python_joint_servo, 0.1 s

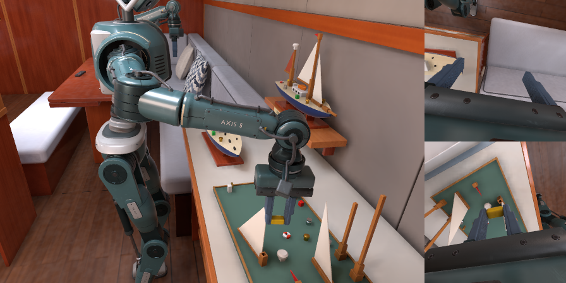R joints 99 81 -107 69 94 -83 -97, 403 -618 200, 0 0 -100, -99 11 0, 29. L joints 89 123 -60 131 -69 111 -168, 173 458 360, 1 -1 -100, 0 100 -1, 110. Torso joints 484. Base. Camera 203 -1104 629, 10 89 -44, 99 -10 2
right.servo_j([1.724, 1.416, -1.863, 1.197, 1.648, -1.448, -1.686])
right.gripper.move(0.029)
left.servo_j([1.549, 2.139, -1.042, 2.278, -1.202, 1.936, -2.928])
left.gripper.move(0.110)
torso.move(0.484)
base.move(0.000, 0.000, 0.000)

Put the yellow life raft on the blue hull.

right.servo_j([1.800, 1.391, -1.881, 1.344, 1.636, -1.504, -1.567])
right.gripper.move(0.000)
left.servo_j([1.549, 2.137, -1.038, 2.276, -1.200, 1.939, -2.927])
